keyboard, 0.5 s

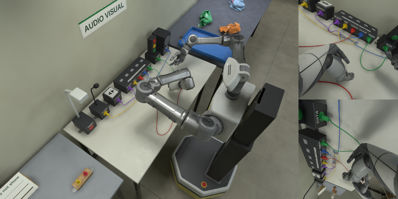R 173 1046 1177, -78 8 -62, 6 100 4, 22, tips 14 24 134, 16 78 135, 7 47 80, -11 44 71. L 194 1127 1028, 22 66 72, 94 -35 4, 22, tips 14 -24 134, 16 -78 135, 7 -47 80, -11 -43 71. Base. Camera 1206, 0 79 61, 100 0 0

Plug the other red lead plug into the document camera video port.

R> x1 L> d69 f4 s5 k4 e11 j22
